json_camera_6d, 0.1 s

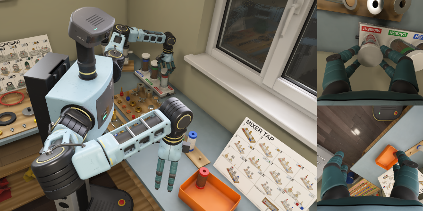R 26 193 815, -8 78 63, 17 -61 77, 112, tips 19 -66 131, 19 66 131, -19 66 131, -19 -66 131. L 44 -224 1705, -8 77 63, -67 -51 54, 41, tips 19 29 130, 19 -29 131, -19 -29 131, -19 29 130. Base. Camera 1061, 8 -77 -63
{"right": {"position": [0.026, 0.193, 0.815], "rotation": [-0.982, -0.171, 0.084, 0.172, -0.608, 0.775], "gripper": 0.112, "thumb": [0.019, -0.066, 0.131], "index": [0.019, 0.066, 0.131], "middle": [-0.019, 0.066, 0.131], "ring": [-0.019, -0.066, 0.131]}, "left": {"position": [0.044, -0.224, 1.705], "rotation": [-0.736, 0.381, -0.560, -0.673, -0.505, 0.540], "gripper": 0.041, "thumb": [0.019, 0.029, 0.130], "index": [0.019, -0.029, 0.131], "middle": [-0.019, -0.029, 0.131], "ring": [-0.019, 0.029, 0.130]}, "base": [0.000, 0.000, 0.000]}

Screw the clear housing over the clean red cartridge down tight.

{"right": {"position": [0.026, 0.194, 0.814], "rotation": [-0.982, -0.171, 0.084, 0.172, -0.609, 0.775], "gripper": 0.112, "thumb": [0.019, -0.066, 0.131], "index": [0.019, 0.066, 0.131], "middle": [-0.019, 0.066, 0.131], "ring": [-0.019, -0.066, 0.131]}, "left": {"position": [0.045, -0.224, 1.702], "rotation": [-0.872, 0.251, -0.420, -0.483, -0.580, 0.656], "gripper": 0.026, "thumb": [0.019, 0.008, 0.123], "index": [0.019, 0.003, 0.117], "middle": [-0.019, 0.004, 0.117], "ring": [-0.019, -0.003, 0.118]}, "base": [0.000, 0.000, 0.000]}
